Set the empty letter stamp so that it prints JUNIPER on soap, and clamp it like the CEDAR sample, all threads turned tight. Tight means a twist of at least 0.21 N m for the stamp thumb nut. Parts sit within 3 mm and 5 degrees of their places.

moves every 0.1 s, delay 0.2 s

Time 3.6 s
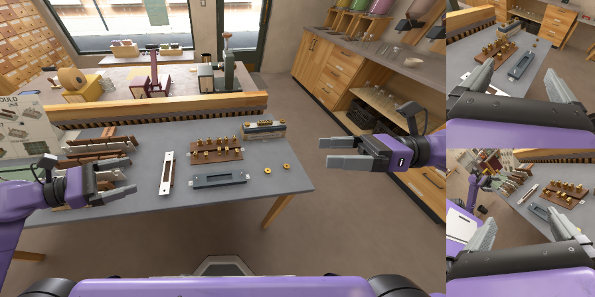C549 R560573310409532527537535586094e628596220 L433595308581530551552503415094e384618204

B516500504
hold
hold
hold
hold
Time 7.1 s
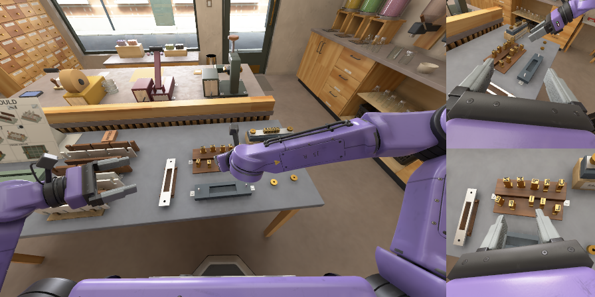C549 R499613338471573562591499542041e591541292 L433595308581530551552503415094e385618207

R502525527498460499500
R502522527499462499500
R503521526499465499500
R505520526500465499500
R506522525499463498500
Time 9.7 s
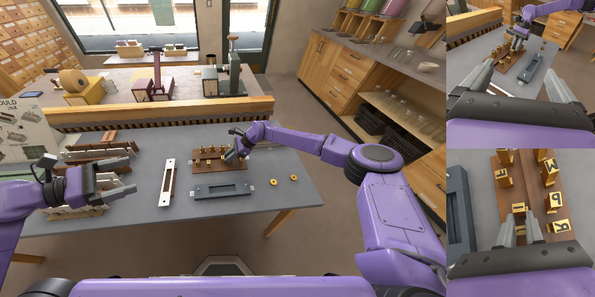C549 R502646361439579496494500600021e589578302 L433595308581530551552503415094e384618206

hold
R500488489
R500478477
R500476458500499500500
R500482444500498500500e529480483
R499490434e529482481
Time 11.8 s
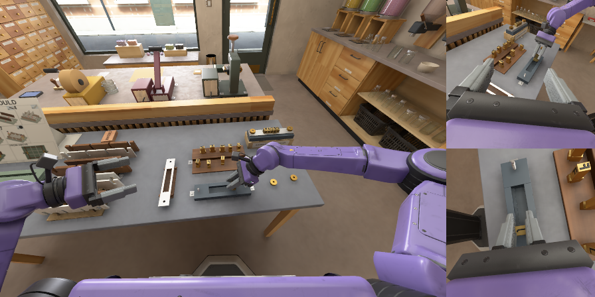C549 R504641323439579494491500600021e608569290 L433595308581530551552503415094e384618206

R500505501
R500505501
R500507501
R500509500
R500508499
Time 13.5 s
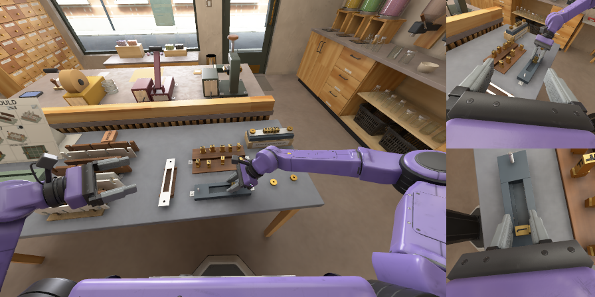C549 R504646323439579495491500600033e607571291 L433595308581530551552503415094e384618207

R504449520500500498500
R505452532500500497500
R508465548500500497500
R510479560500500496500
R512493567500500495500
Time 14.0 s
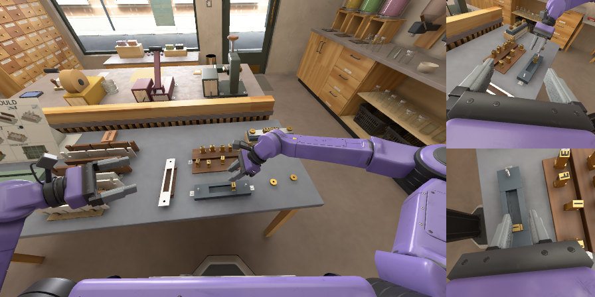C549 R505631331441580495491500600033e607566290 L433595308581530551552503415094e384618207

R512502570500500495500
R512506571501500495500
R512508571501500495500
R512513567501500495500
R511517558501500496500
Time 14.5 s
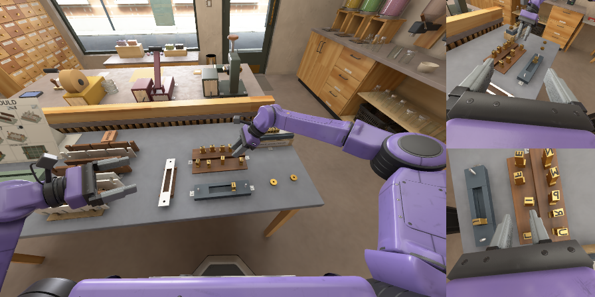C549 R510629358446584494490501600033e596565298 L433595308581530551552503415094e384618206

R507515539
R504510520502501498500
hold
hold
hold
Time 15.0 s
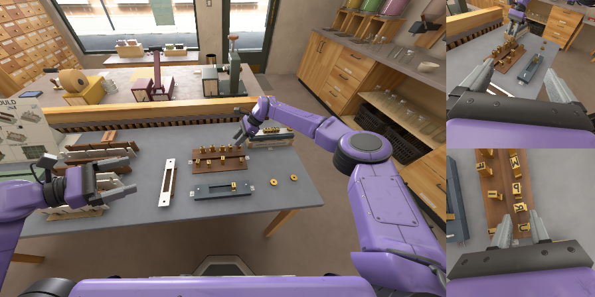C549 R514633376450586495490501600033e579571305 L433595308581530551552503415094e384618206

R500500501500500500500
hold
hold
hold
R500511499
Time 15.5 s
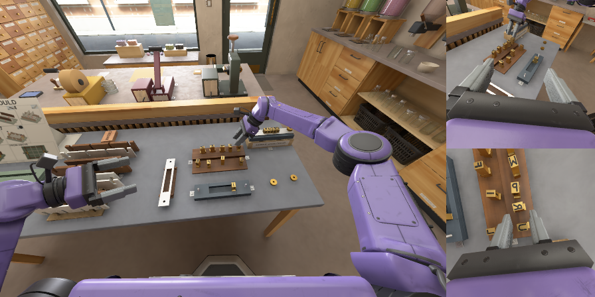C549 R514634377450587495491500600033e579571306 L433595308581530551552503415094e384618206

R500521499500499500500
R500526499
R500523500
R500514500
hold
hold
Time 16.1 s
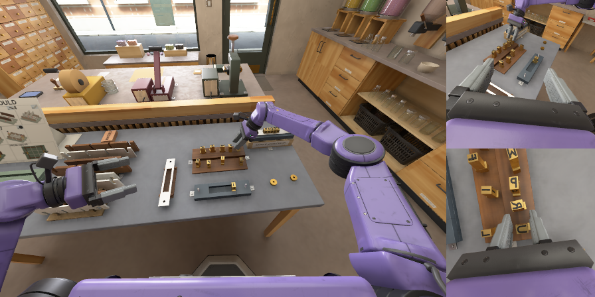C549 R514640376450587495490500599033e578574306 L433595308581530551552503415094e384618206

hold
R500501500500500500467
hold
hold
hold
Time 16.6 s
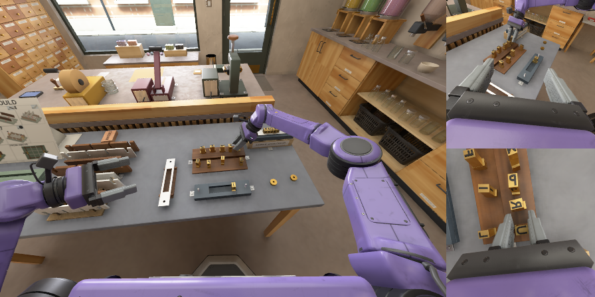C549 R514642376450587495490500599021e578575306 L433595308581530551552503415094e384618206

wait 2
R500485498
R499470495
R496459487e514471494
R493459475e520469491
R489469461e528474487
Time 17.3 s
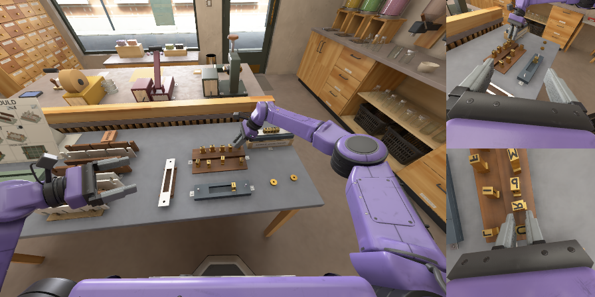C549 R513637375450587495490500600021e579573306 L433595308581530551552503415094e384618206

R486479450e531480485
R484488442e531482483
R483492439e527485484
R483494437e524486484
R482495437
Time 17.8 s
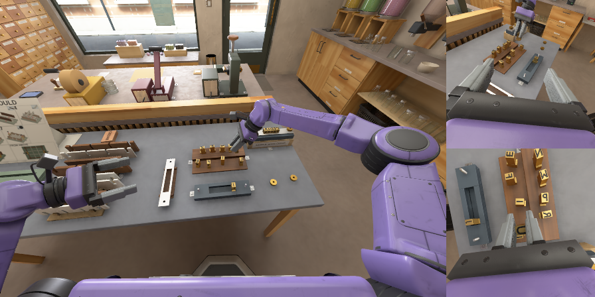C549 R508627358450587496490499600021e590563301 L433595308581530550552503415094e384618206

R483499438
R484505440
R487518447
R491531456
R496540471
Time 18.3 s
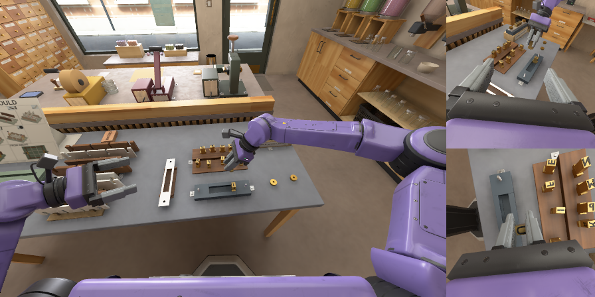C549 R501627333450587496490499600021e598558295 L433595308581530550552503415094e384618206

R499543483
R501531493
R501517497
hold
hold
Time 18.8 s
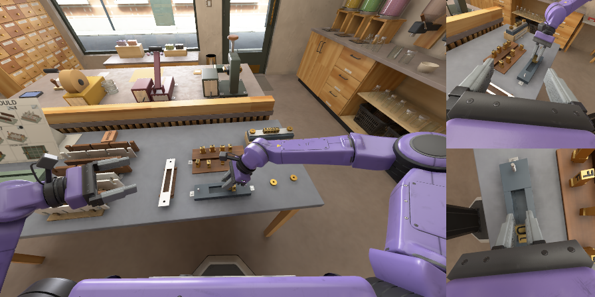C549 R499641323450586495490500599021e599562295 L433595308581530551552503415094e384618206

hold
hold
R503501500500501499500
R504502500
R504503500
R503504500
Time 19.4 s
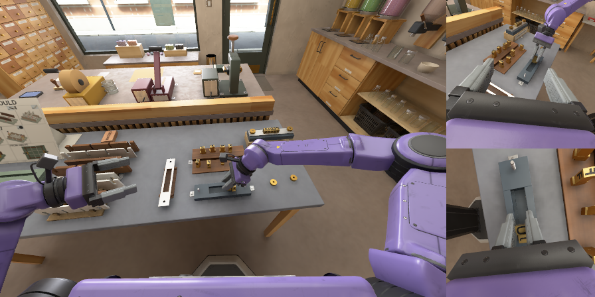C549 R500642323451587495490500600021e599563295 L433595308581530551552503415094e384618206

R501505501
R501506501
R500508501
R500510500
R500509499
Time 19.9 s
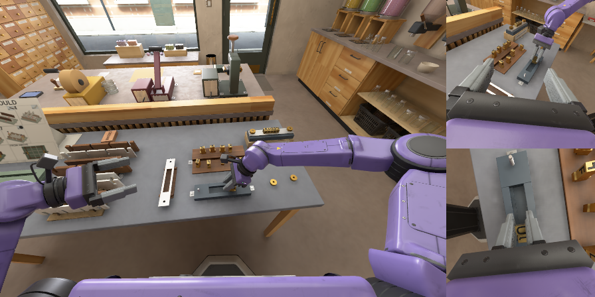C549 R501644323451587495491500600021e599563296 L433595308581530551552503415094e384618206

hold
hold
hold
R500501500500500500512
hold
R500501500
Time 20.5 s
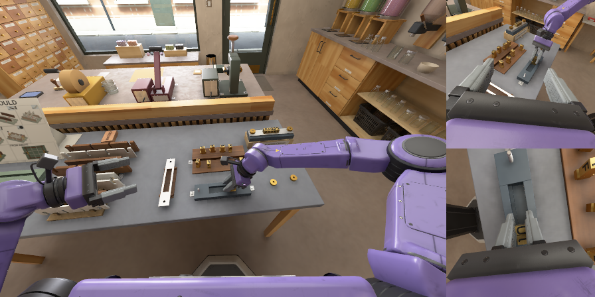C549 R501647323451587496491500600021e599565296 L433595308581530551552503415094e384618206

hold
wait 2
R499480502500502500500
R497461507500505501500
R492447516500511502500
R487447525500519503500
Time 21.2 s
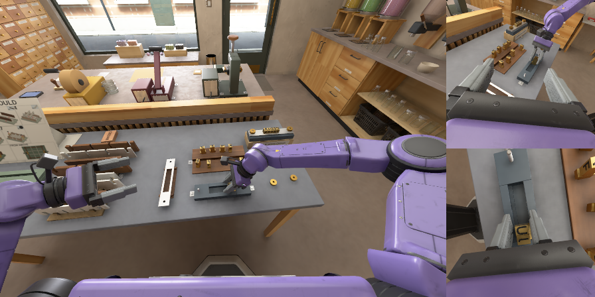C549 R501646323451587496491500600033e599564296 L433595308581530551552503415094e384618206

R480456538500528505500e487476501
R475467550501536506500
R473480558502541507500
R472489561503544507500
R473496562504545507500
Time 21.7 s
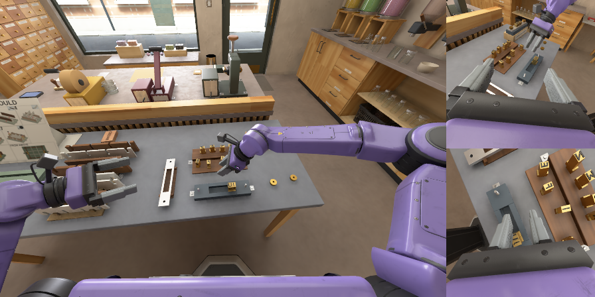C549 R495627335448585511520500598033e596555295 L433595308581530551552503415094e384618206

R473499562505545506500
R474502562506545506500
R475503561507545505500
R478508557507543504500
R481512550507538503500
